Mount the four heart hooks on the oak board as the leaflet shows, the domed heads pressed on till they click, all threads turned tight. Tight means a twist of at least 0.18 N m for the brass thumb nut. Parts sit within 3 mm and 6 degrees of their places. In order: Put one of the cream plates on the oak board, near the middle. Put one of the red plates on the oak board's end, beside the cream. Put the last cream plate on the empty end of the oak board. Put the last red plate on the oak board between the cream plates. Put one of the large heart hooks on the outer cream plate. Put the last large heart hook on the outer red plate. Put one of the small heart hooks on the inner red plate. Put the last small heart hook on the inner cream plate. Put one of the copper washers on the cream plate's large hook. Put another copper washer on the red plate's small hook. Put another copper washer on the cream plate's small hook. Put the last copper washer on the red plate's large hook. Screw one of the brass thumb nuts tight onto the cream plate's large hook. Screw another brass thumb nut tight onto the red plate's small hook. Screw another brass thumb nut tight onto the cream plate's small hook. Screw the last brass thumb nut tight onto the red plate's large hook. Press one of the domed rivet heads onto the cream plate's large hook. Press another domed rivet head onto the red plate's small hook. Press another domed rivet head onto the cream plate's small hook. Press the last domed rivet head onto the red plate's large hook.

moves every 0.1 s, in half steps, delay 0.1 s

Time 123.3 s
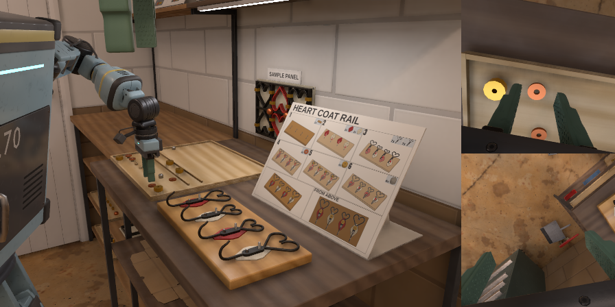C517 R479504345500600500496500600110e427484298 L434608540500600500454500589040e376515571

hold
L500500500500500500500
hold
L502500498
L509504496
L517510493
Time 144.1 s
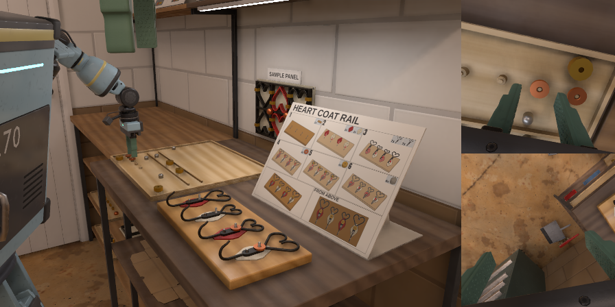C517 R479504345500600499496501600110e427483298 L405608605500600500452500588041e359504567

hold
hold
L500506500
L500512500
L500516498
L500516500
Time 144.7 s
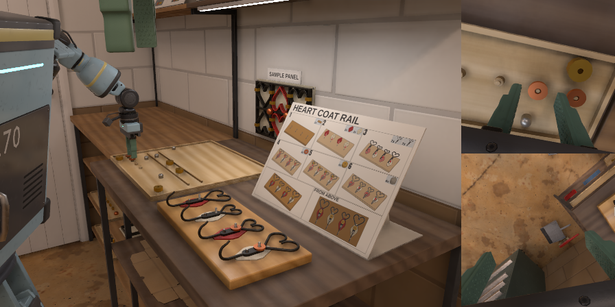C517 R479504345500600499496501600110e427483298 L405609605500600500452500588041e360505567

L500510500
L500504500
hold
L498502500500500500473
hold
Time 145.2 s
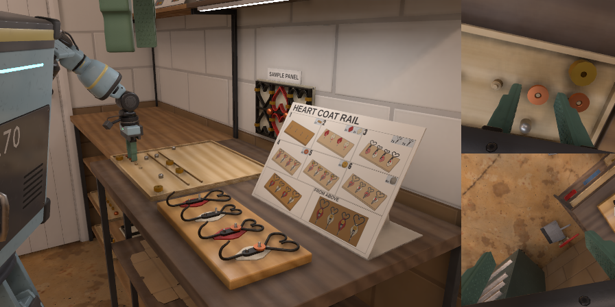C517 R479504345500600499496501600110e427483298 L405612605500600500452500588041e361506568

L500500500
hold
hold
hold
L500488500
L503478495
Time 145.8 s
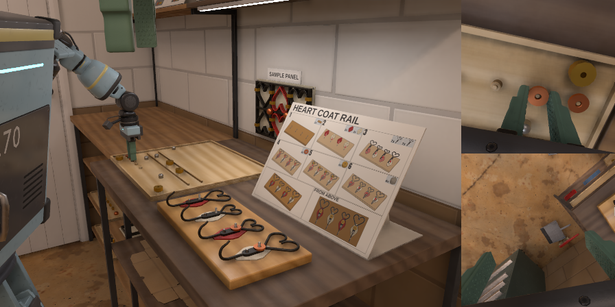C517 R479504345500600499496501600110e427483298 L405612605500600500452500588024e361506568

L516476479
L533482459
L550488440
L562494426
L567498419
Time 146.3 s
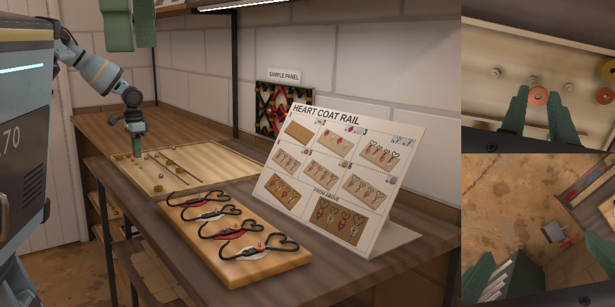C517 R479504345500600499496501600110e427483298 L414607594500600500452500588024e360503567

L567498419
L567498419
L567498419e528530511
L567498419
L569496418
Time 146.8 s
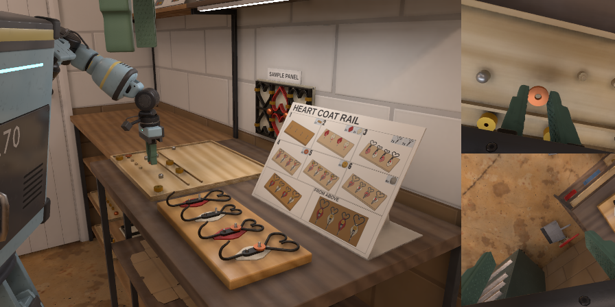C517 R479504345500600499496501600110e427483298 L432606572500600500452500588024e367507569

L567498419
L567498419
L567498419
L567496419
L569496418
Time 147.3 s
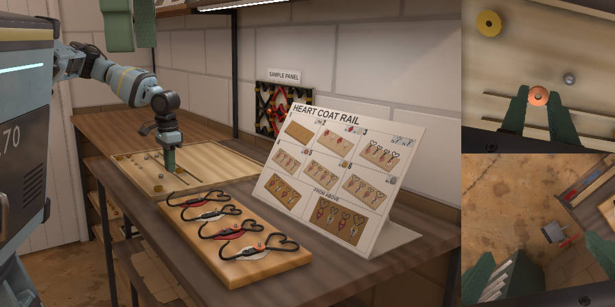C517 R479504345500600499496501600110e427483298 L451605549500600500452500588024e381519571

L567498419
L567498419
L566496417
L566498417e588544470
L566498417
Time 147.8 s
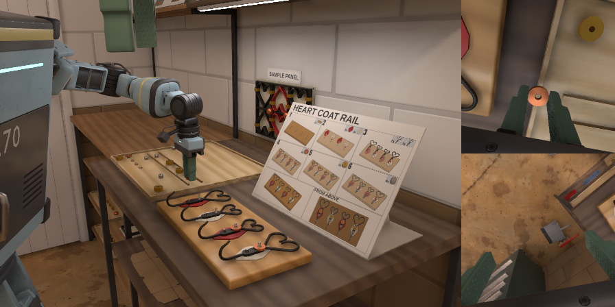C517 R479504345500600499496501600110e427483298 L469604527500600500452500588024e402534568

L562498418
L560494414
L551498410
L544498405
L535498402
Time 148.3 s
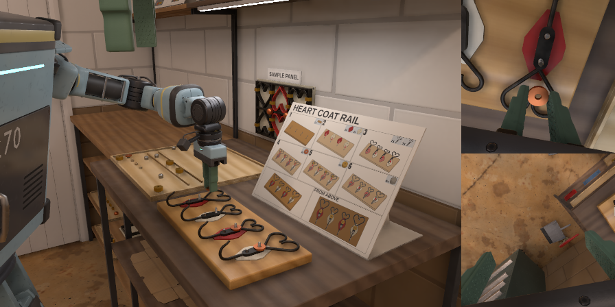C517 R479504345500600499496501600110e427484298 L485604503500600500452500588024e425544555

L528498406e562514440
L518498421
L510498445
L505500473500500500500
hold
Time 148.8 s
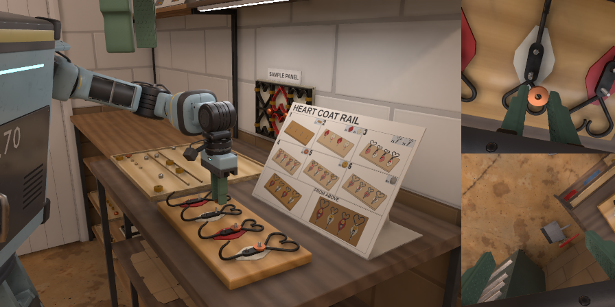C517 R479504345500600499496501600110e427484298 L491603482500600500452500588024e440549541

L500500500
hold
hold
L497500496
L495500495
L495502493
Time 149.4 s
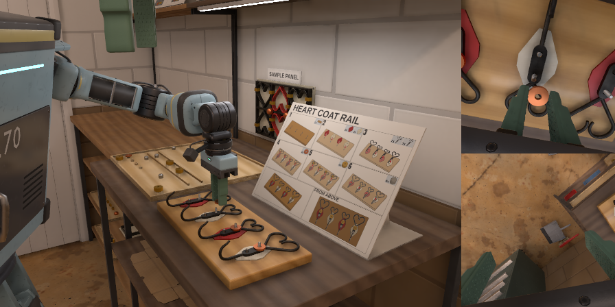C517 R479504345500600499496501600110e427484298 L491603481500600500452500588024e441549540

L497502492
L496502491
L494502491
L495502493
L495500495
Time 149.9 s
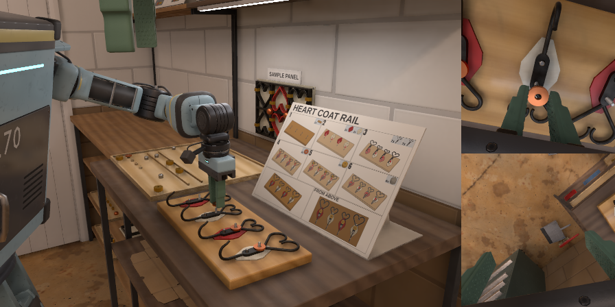C517 R479504345500600499496501600110e427484298 L489604479500600500452500588024e441550539

L497502494
L497504494
L497506496
L500504498
L500504500
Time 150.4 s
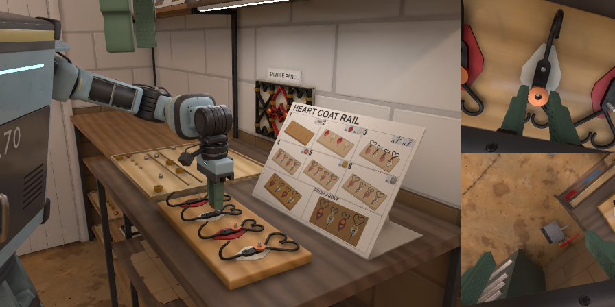C517 R479504345500600499496501600110e427484298 L488605478500600500452500588024e441550539

L500506500
L500506500
L500506500
L500508500
L500510500
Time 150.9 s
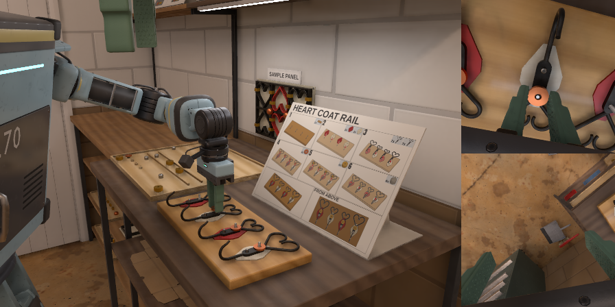C517 R479504345500600499496501600110e427484298 L489606478500600500452500588024e441551539

L500510500
L500508500
L500506500
L500506500
hold
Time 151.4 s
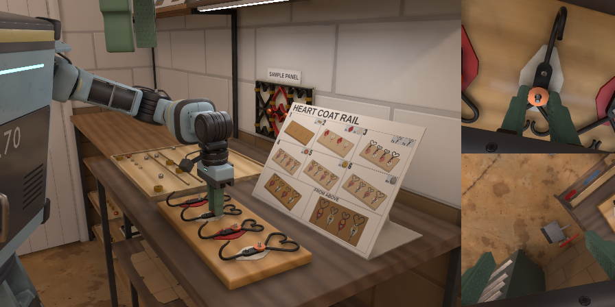C517 R479504345500600499496501600110e427484298 L488609478500600500452500588024e441552538

hold
L500502500500500500510
hold
hold
hold
L497488505
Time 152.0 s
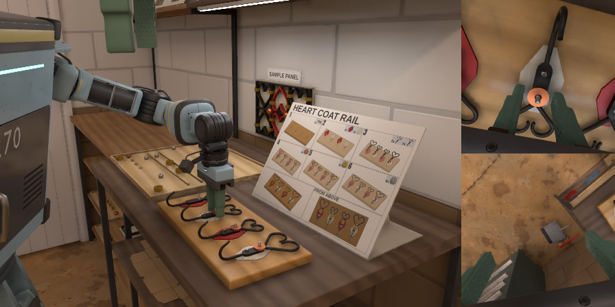C517 R479504345500600499496501600110e427484298 L488609478500600500452500588034e441552538

L492470512
L479460532500500500507
L462464562
L448476583e436468571
L441490590e424466573
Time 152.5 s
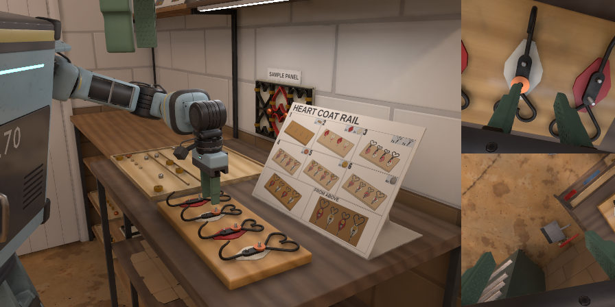C517 R479504345500600500496500600110e427484298 L484602485500600500452500588041e436548546

L439498590
L439502590
L441502592
L441506592
L441506592
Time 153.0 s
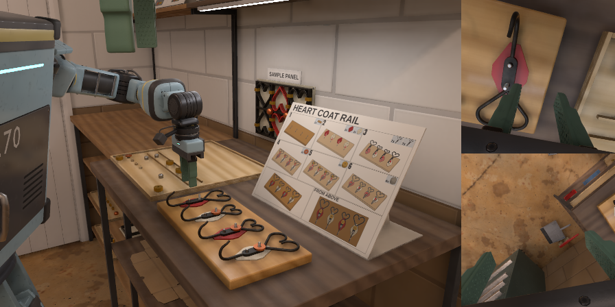C517 R479504345500600500496500600110e427483298 L467601511500600500452500588041e412538564

L441506592
L439506592
L439506592
L441506590
L441506592
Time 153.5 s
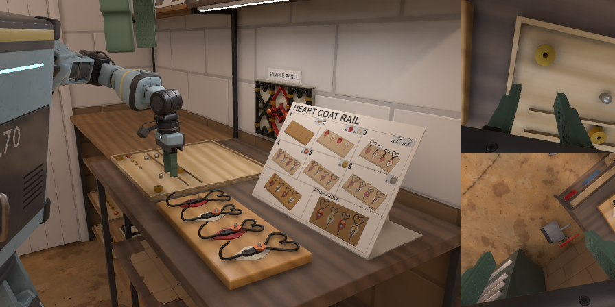C517 R479504345500600500496500600110e427483298 L451602536500600500452500588041e387523571

L441506592
L439506592e437452491
L439506592e447460489
L441504590e453464488
L441504590500500500500
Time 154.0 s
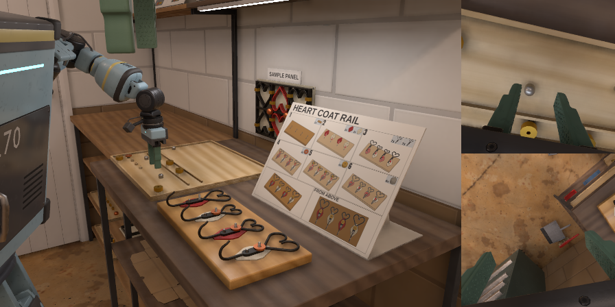C517 R479504345500600500496500600110e427484298 L434604561500600500452500588041e369509570

L439508590
L439506592
L439506592
L441506592
L441506592
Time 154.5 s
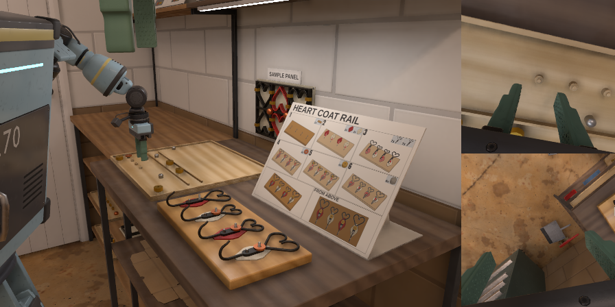C517 R479504345500600500496500600110e427483298 L418605586500600500452500588041e361502567

L441506592500500500500e487514498
L441506590
L449506578
L462506562
L476506537
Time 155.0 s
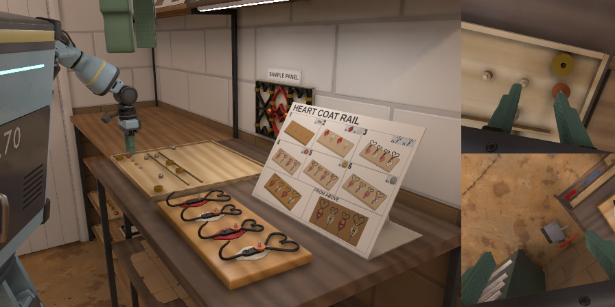C517 R479504345500600500496500600110e427484298 L402607611500600499452501588041e359506567

hold
L498500502
hold
hold
L500508500
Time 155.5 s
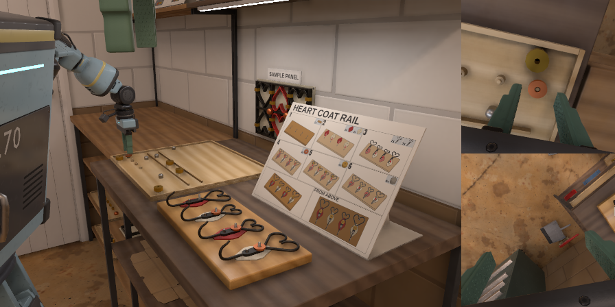C517 R479504345500600500496500600110e427484298 L399608616500600500452500588041e360507567

L500514500
L502516500
L502516500
L500512500
hold
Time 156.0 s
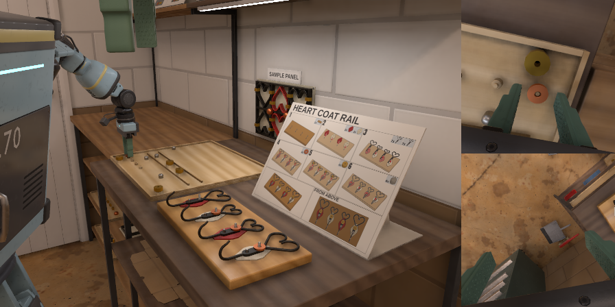C517 R479504345500600499496501600110e427484298 L399611616500600500452500588041e361509568

L500502500
L500500500500500500473
L500500500
hold
hold
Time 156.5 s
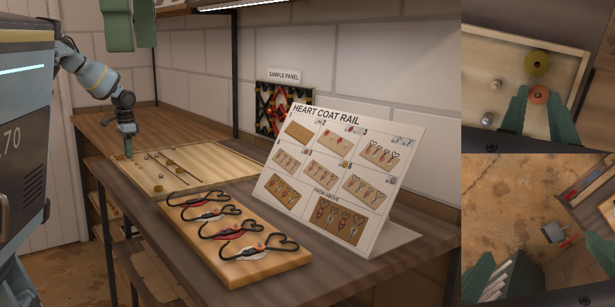C517 R479504345500600499496501600110e427484298 L399612616500600500452500588024e362509568

hold
hold
L500488500
L501478496
L515476479
L529482458
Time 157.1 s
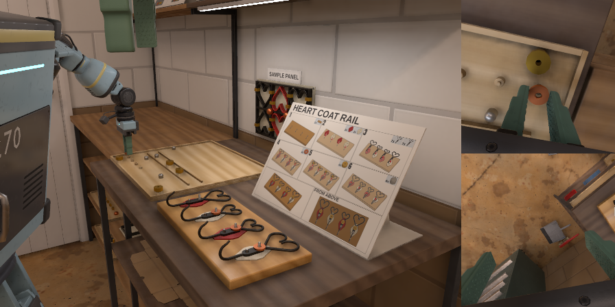C517 R479504345500600499496501600110e427484298 L399609615500600500452500588024e361508568

L544488437
L555494423
L560498416
L560498416
L560498416e511504504
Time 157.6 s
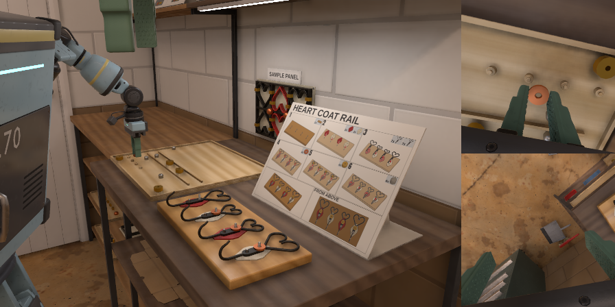C517 R479504345500600499496501600110e427484298 L411606598500600500452500588024e361503567

L560498416e516512507
L562496416e522514508
L560498414e528520509
L560498416
L562496418
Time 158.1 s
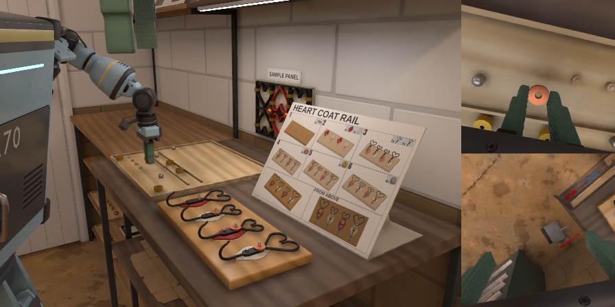C517 R479505345500600499496501600110e427484298 L430606572500600500452500588024e366506569

L560498416
L560498416
L560498416
L560498414
L560498416
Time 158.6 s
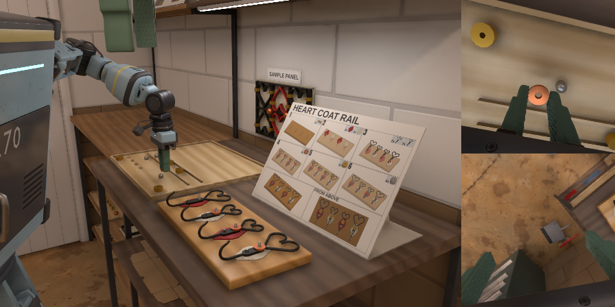C517 R479504345500600499496501600110e427484298 L446605549500600500452500588024e378516571

L562496416
L560496416
L560498416
L560498416e585550474
L560496416e589544466
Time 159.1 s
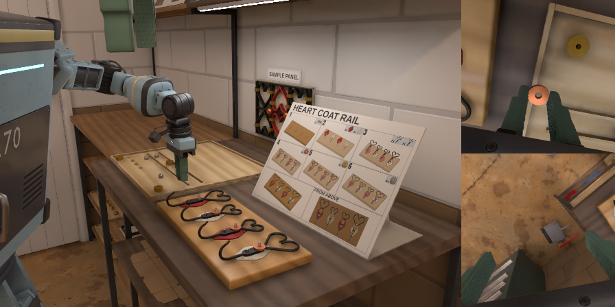C517 R479504345500600499496501600110e427484298 L463604526500600500452500588024e398532569

L560496416e586542460
L556498419e581538455
L544500437
L531498456
L516500477
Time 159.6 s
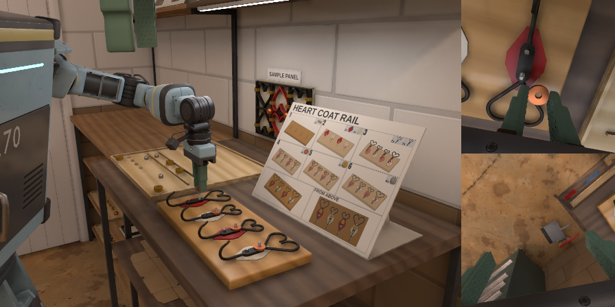C517 R479504345500600499496501600110e427483298 L478604506500600500452500588024e420543559

L505500493
hold
hold
hold
L497500496502500500500
L497502492
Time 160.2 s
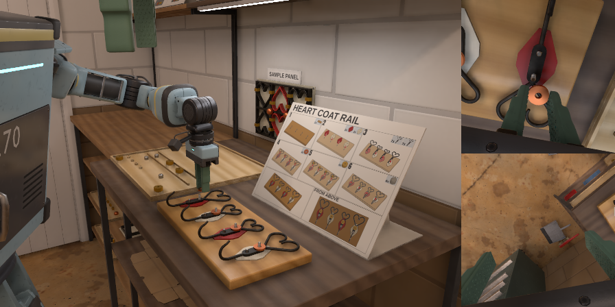C517 R479504345500600499496501600110e427483298 L479603504500600500452501588024e423544557

L496502491
L494502491
L494502491
L495502493
L495502493500502502500
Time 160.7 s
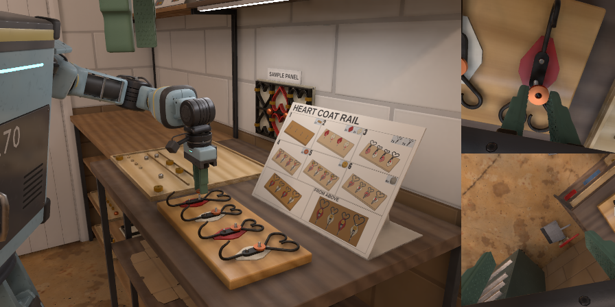C517 R479504345500600499496501600110e427483298 L478604502501600500452500588024e423545556

L497504492
L499504496
L500504498
L500504500
L500506500
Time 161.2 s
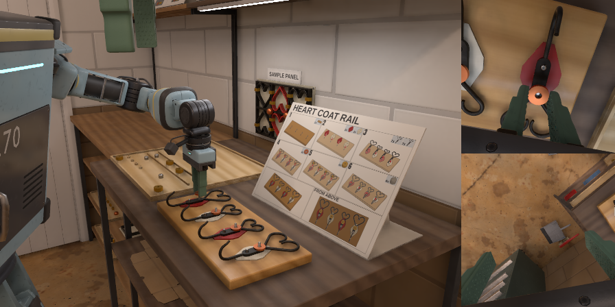C517 R479504345500600499496501600110e427483298 L477605500500600501452499588024e424545556

L500506500
L500506500
L500508500
L500508500
L500508500
